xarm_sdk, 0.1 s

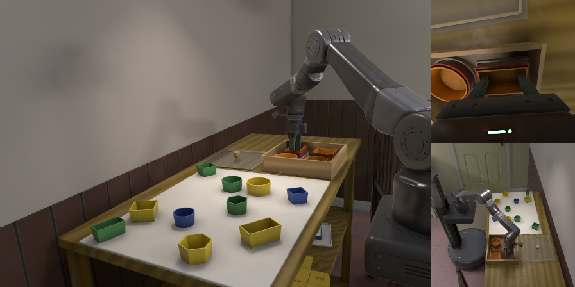R 545 -513 865, 0 0 -100, 3 -100 0, 67. Base. Camera 70 786 1243, 54 -81 -24, -84 -54 -6
arm.set_servo_cartesian([544.6, -512.9, 865.4, -180.0, 0.2, 1.5])
arm.set_gripper_position(517)
base.move(0.0, 0.0, 0.0)

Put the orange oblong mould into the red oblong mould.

arm.set_servo_cartesian([544.9, -512.8, 863.4, -180.0, 0.1, 1.5])
arm.set_gripper_position(531)
base.move(0.0, -0.2, 0.0)
